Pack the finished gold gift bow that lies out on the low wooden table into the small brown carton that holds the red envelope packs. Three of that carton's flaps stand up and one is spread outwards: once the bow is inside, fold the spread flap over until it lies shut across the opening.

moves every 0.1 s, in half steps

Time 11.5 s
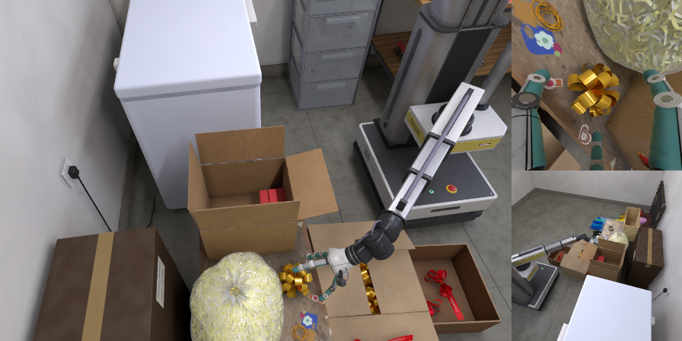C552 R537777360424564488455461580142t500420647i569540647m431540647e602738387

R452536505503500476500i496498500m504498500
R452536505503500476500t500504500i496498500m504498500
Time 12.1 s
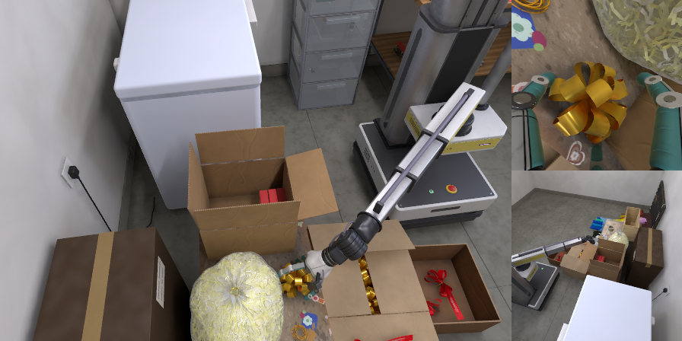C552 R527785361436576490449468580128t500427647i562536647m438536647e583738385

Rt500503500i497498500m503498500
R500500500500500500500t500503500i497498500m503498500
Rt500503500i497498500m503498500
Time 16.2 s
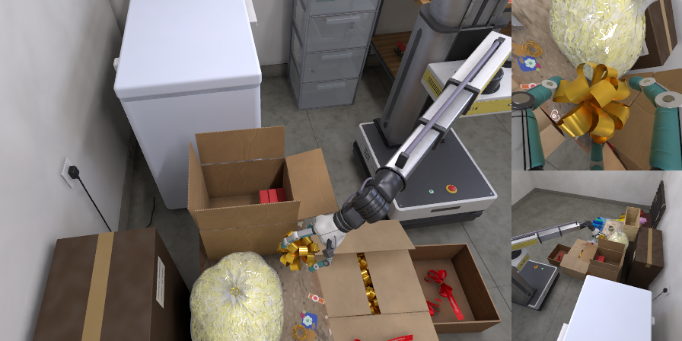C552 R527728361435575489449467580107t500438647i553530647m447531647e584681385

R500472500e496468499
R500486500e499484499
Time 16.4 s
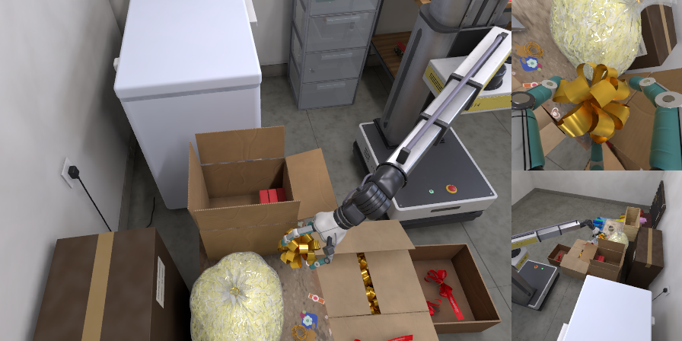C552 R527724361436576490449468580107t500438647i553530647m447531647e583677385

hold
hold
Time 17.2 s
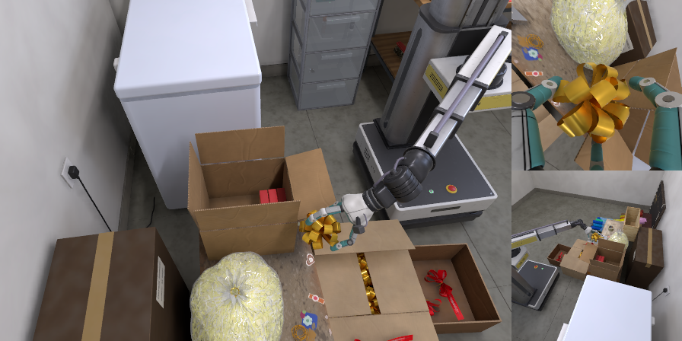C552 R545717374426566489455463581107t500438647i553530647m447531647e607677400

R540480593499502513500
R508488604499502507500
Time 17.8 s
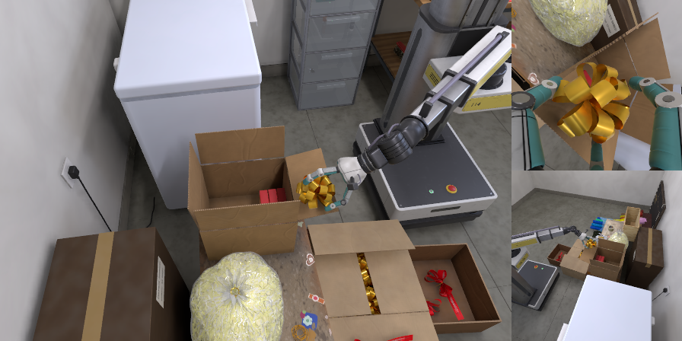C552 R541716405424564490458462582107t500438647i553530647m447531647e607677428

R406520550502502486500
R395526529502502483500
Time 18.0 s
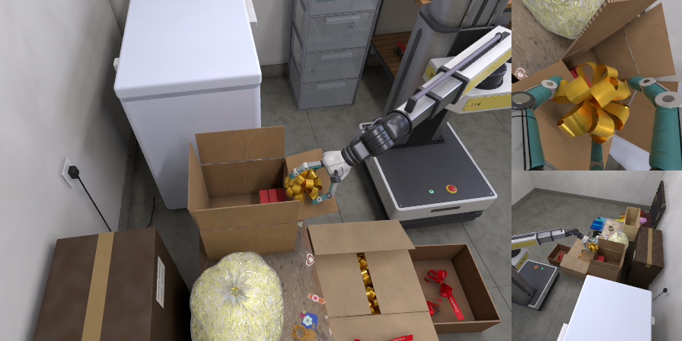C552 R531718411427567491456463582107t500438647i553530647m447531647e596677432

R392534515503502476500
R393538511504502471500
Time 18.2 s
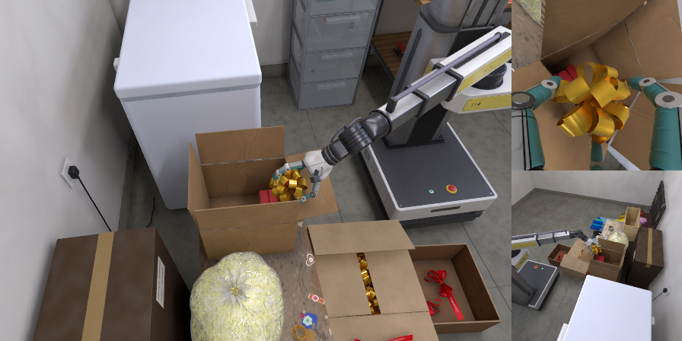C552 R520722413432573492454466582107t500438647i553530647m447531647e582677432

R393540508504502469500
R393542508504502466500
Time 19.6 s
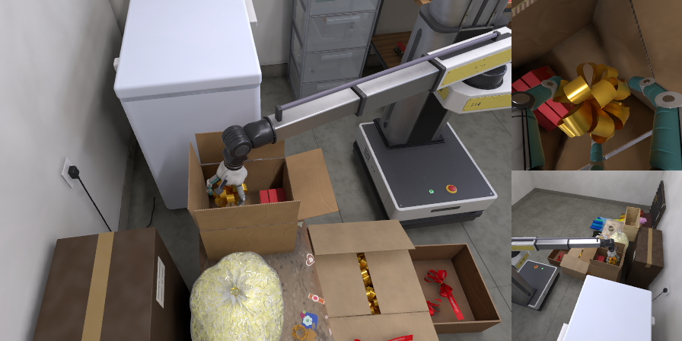C552 R473737417483599499443491582107t500438647i553530647m447530647e506677427

R499518499e500518500
R500530500e500530500
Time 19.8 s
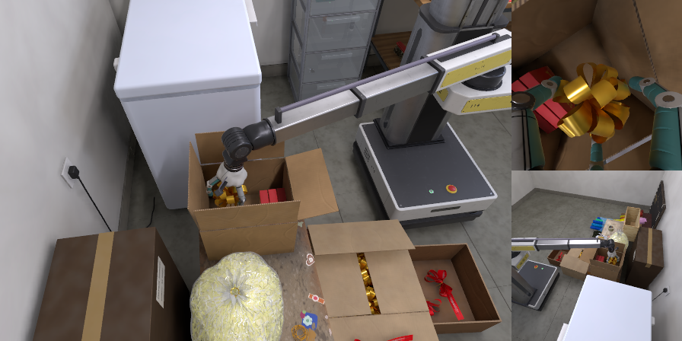C552 R473740417483599499443491582107t500438647i553530647m447530647e506678427

R501542499e500538500
R500552500e500544500
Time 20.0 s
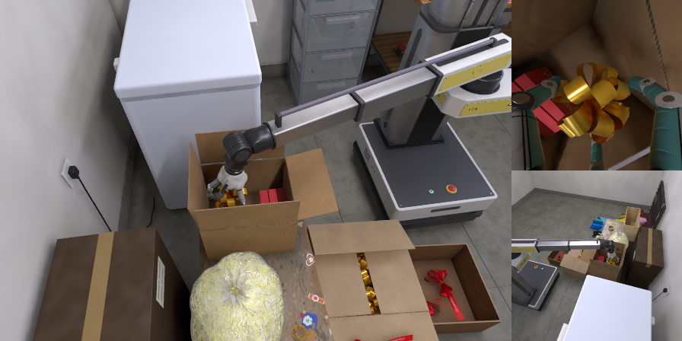C552 R473744417483599499443491582107t500438647i553530647m447530647e506682427

R500558500e497546500
R500558500e499544501
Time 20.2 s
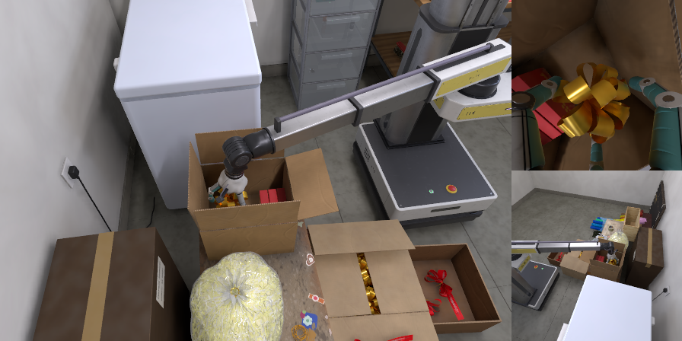C552 R473749417484599499443491582107t500438647i553530647m447530647e506688427

R500556500e500544500
R500556500e500544500
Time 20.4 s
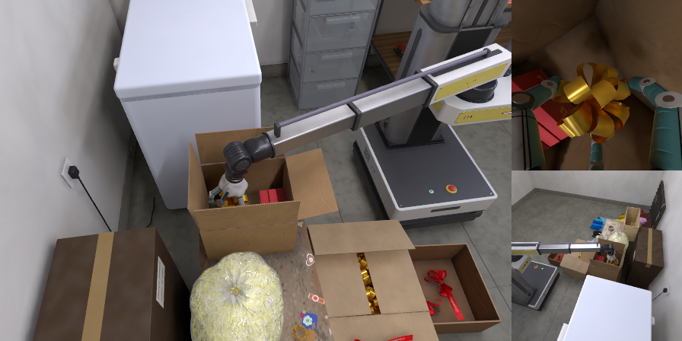C552 R473755417484599499443491582107t500438647i553530647m447530647e505693427

R500556500e501544501
R500556500e500544500
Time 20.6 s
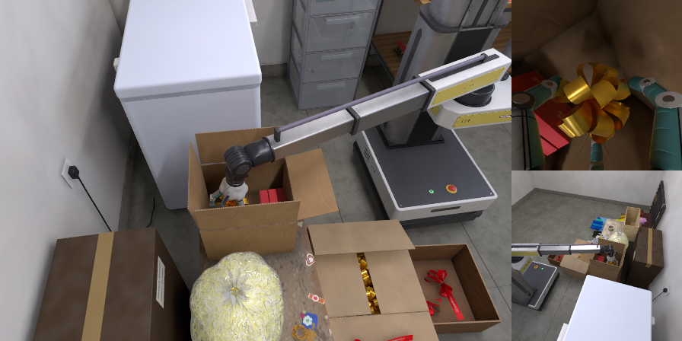C552 R473759417484599499443491582107t500438647i553530647m447530647e505698427

R500558500e500544500
R500556500e500544500
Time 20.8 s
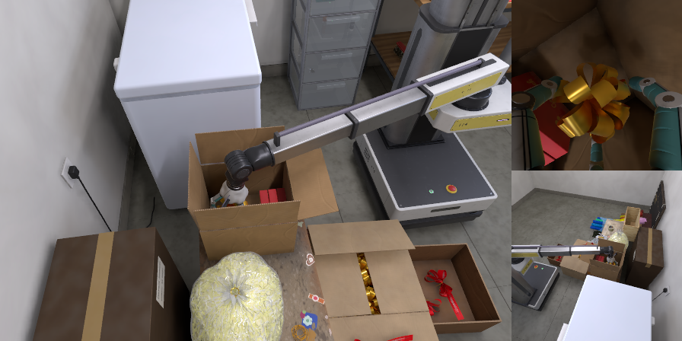C552 R473765417484599499443491582107t500438647i553530647m447530647e505703427

R500558500e500544500
R500556500e501544501
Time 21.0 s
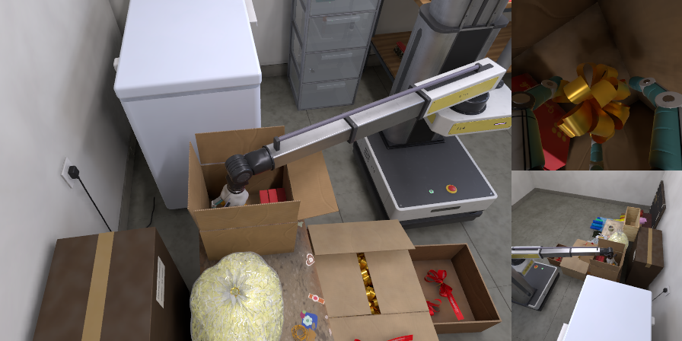C552 R473769417484599499443491582107t500438647i553530647m447530647e505708427

R500554500e501544501
R500550500e504544501
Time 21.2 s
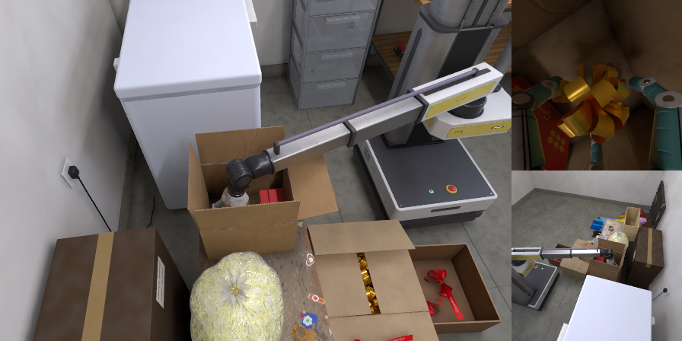C552 R473774417484599499443491582107t500438647i553530647m447530647e505713427

R500538500e504540501
R500522500e504524501
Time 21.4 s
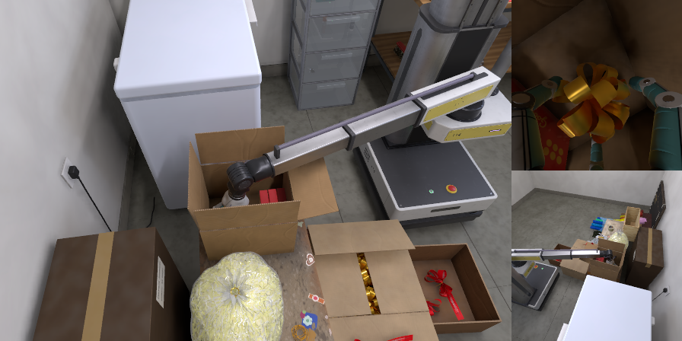C552 R472778417483599499443491582107t500438647i553530647m447530647e506717427

hold
hold
Rt500508501i488493501m512493501
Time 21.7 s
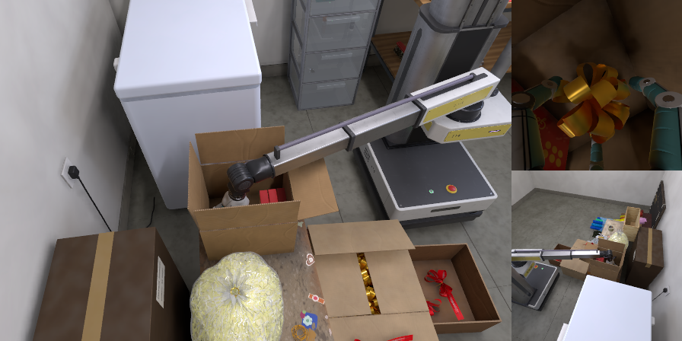C552 R472779417483599499443491582107t500438647i553530647m447530647e506718427

Rt500503500i496497500m505497500
Rt500499500i501500500m499500500
hold
Ri500501500m499500500
Rt500499500i500501500m499501500
Rt500498500i502501500m498501500
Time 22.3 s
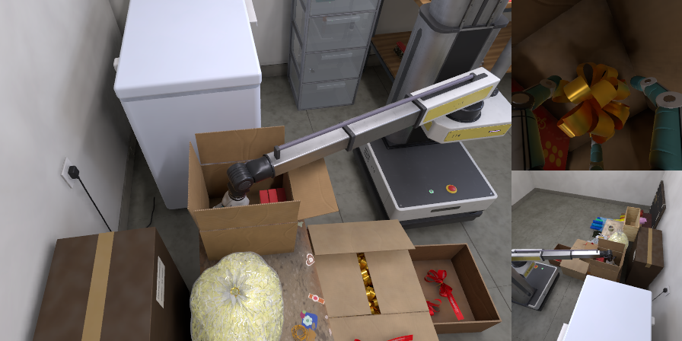C552 R472779417483599499443491582111t500436646i554531647m445531646e506718427

Rt500494500i506503500m495503500
Rt500492500i508504500m493505500
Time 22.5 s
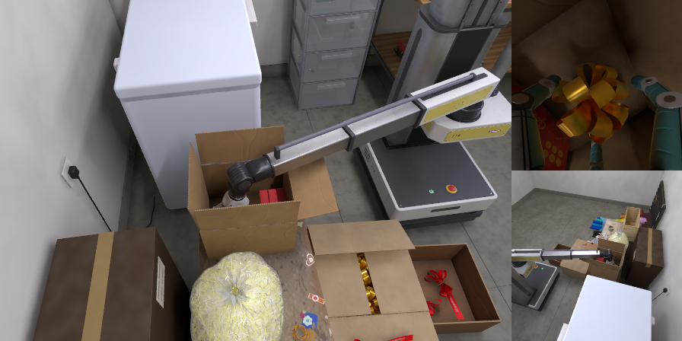C552 R472779417483599499443491582116t500433647i556532647m443533647e506718427

Ri507504500m494504500
hold
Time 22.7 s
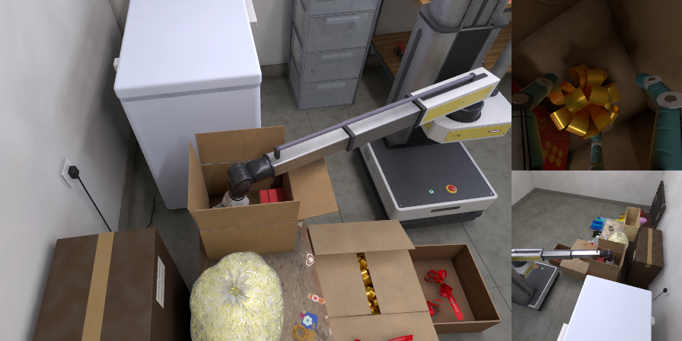C552 R472779417483599499443491582127t500428647i562535647m438536647e506718427

hold
hold
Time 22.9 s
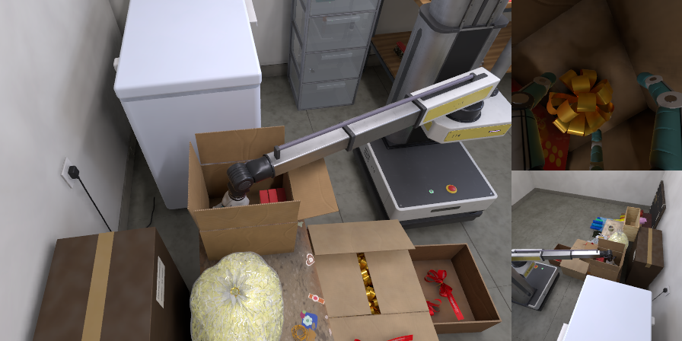C552 R472779417483599499443491582130t500427646i563536647m437536647e506718427

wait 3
R501498499
R501488499e503488500
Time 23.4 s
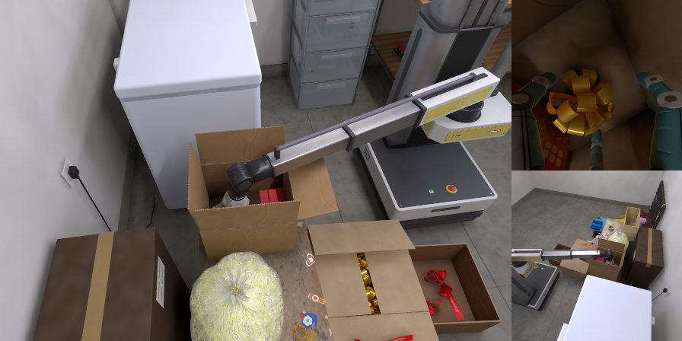C552 R473778417483599499443491582130t500427646i563536647m437536647e506718427

R500474500e501474501
R501460501e501462501
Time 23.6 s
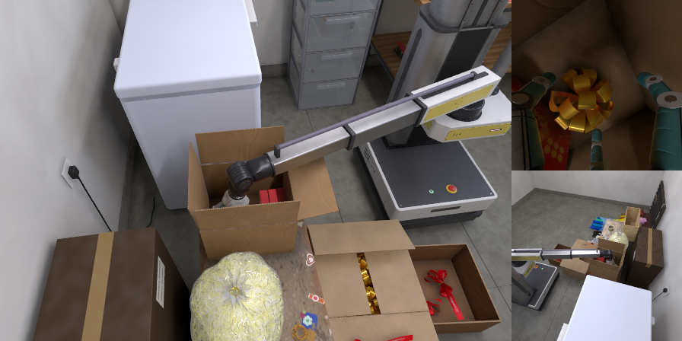C552 R473776417483599499443491582130t500427646i563536647m437536647e506715427

R501448501e504456501
R500440500e507454501
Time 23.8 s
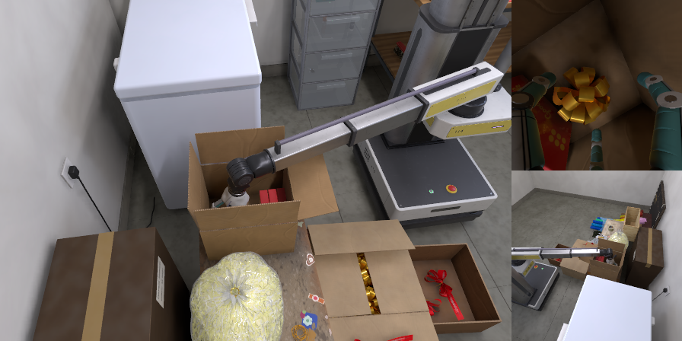C552 R473771417483598499443490582130t500427646i563536647m437536647e506710427

R500442500e503456500
R500442500e501456501
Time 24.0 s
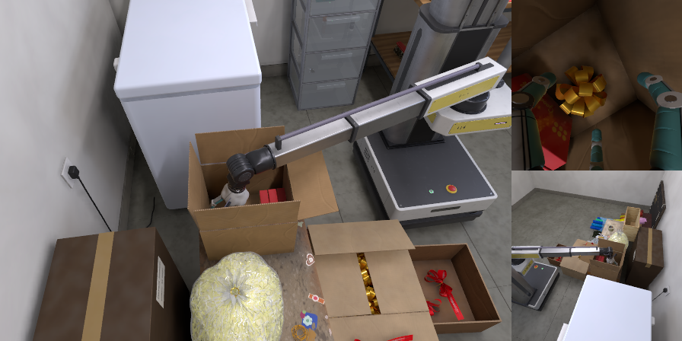C552 R473766417482598499443490582130t500427646i563536647m437536647e507705427

R500442500e501456501
R500442500e501456501
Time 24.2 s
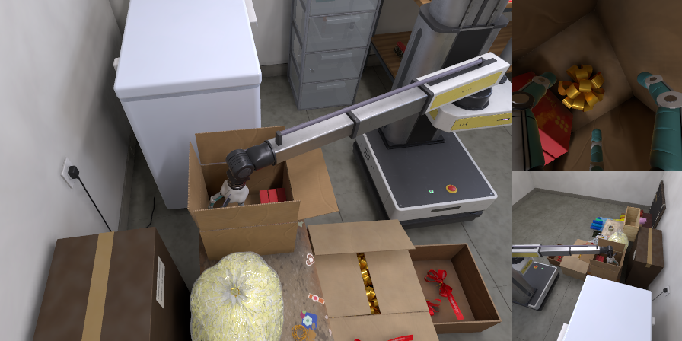C552 R473761417482598499443490582130t500427646i563536647m437536647e507700427

R500442500e501456501
R500442500e501456501
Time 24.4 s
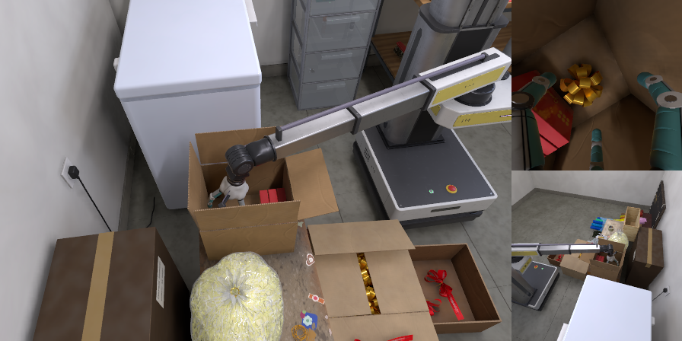C552 R473756417482598499443490582130t500427646i563536647m437536647e507695427

R500442500e501456501
R500444500e500456500
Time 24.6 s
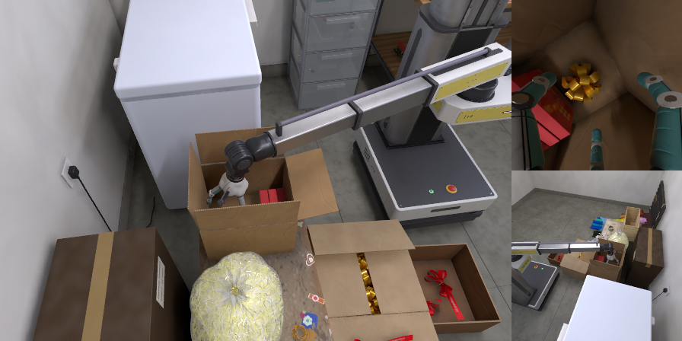C552 R473751417482598499443490582130t500427646i563536647m437536647e507690427

R500452500e497456500
R500466500e497466500
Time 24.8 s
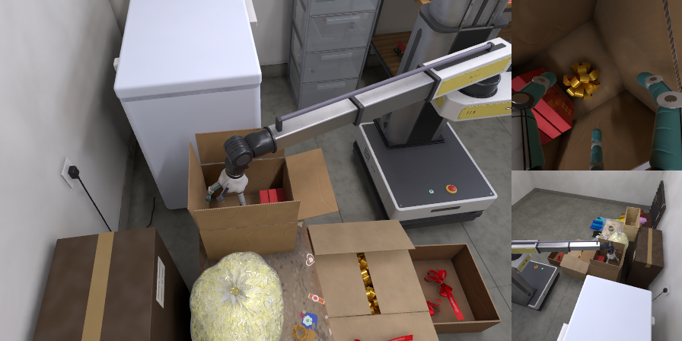C552 R473746417483598499443490582130t500427646i563536647m437536647e506685427

hold
hold
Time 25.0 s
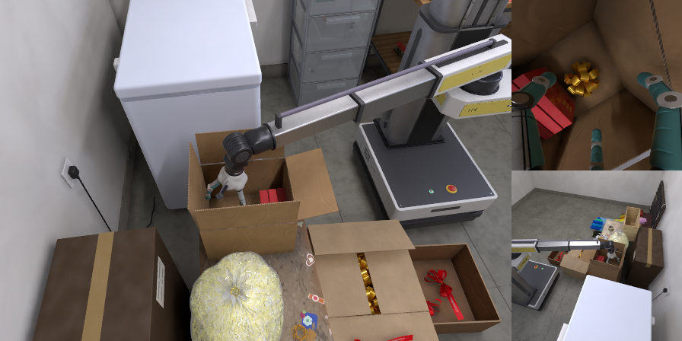C552 R473744417483599499443491582130t500427646i563536647m437536647e506683427

R503502500500500503500
R510496501499500510500
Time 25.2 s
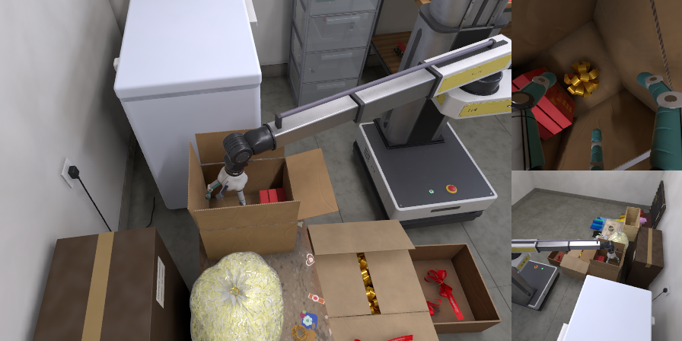C552 R473744417482598499443490582130t500427646i563536647m437536647e507684427

R520490502497500519500
R531482504496500529500
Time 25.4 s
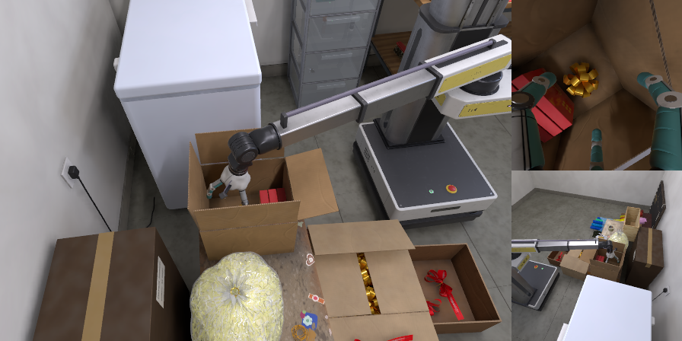C552 R474743417476597498444488582130t500427646i563536647m437536647e512684428

R537476504496500537500
R540470504496500540500
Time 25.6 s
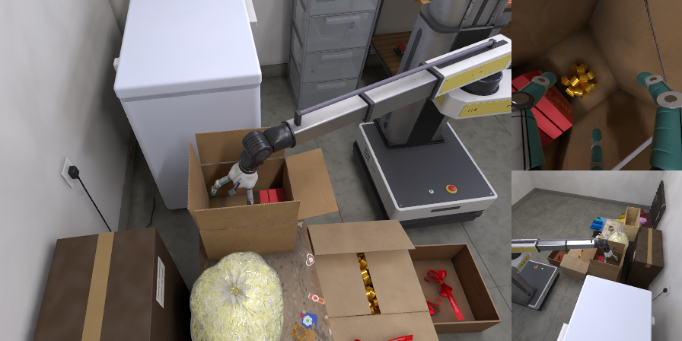C552 R478741417464593497446481582130t500427646i563536647m437536647e523684429

R538464505496500540500
R541460505496498540500
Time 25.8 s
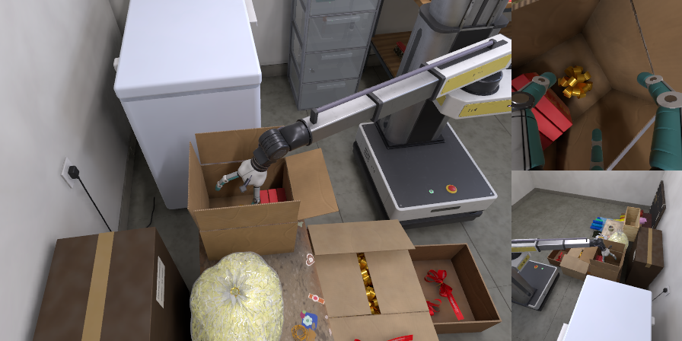C552 R482737418451587496449475582130t500427646i563536647m437536647e535684431

R547454505496498540500
R558450507496500540500
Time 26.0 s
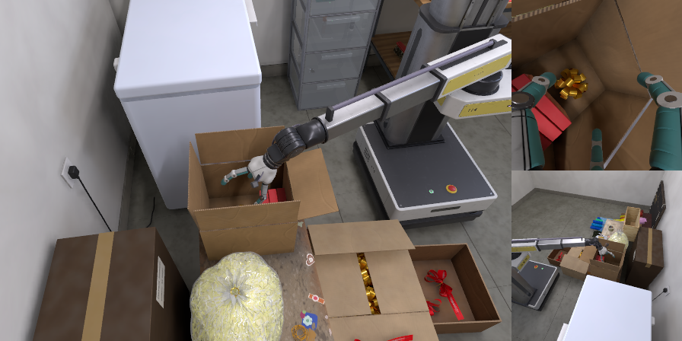C552 R486732418439579494452469582130t500427646i563536647m437536647e546684433

R573446506495500538500
R588448510496500534500
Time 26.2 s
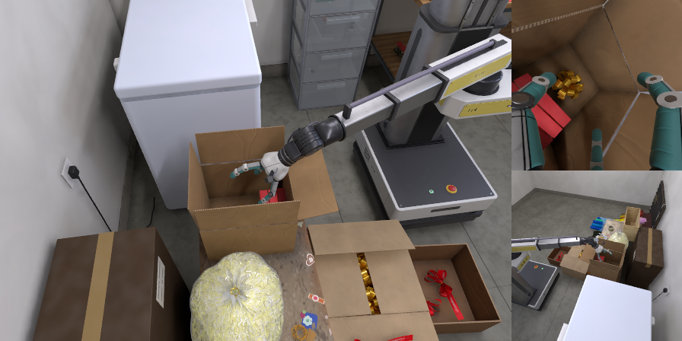C552 R494726419428569493457464583130t500427646i563536647m437536647e559684435

R598452511497500530500
R605458509498500526500
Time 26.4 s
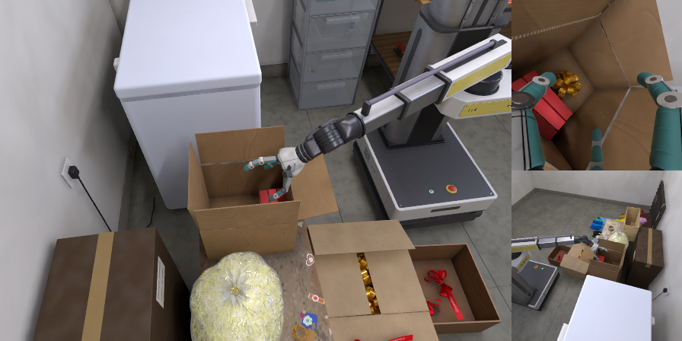C552 R504721420421561492461460583130t500427646i563536647m437536647e574684438

R608466512498500520500
R611476512498500514500
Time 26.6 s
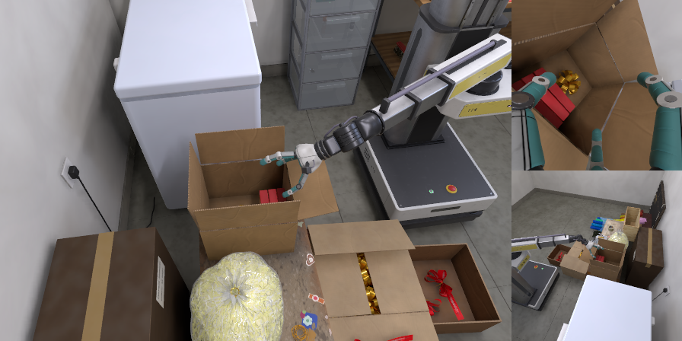C552 R512718421417556492464458583130t500427646i563536647m437536647e588684440

R611484512499500510500
R611490512
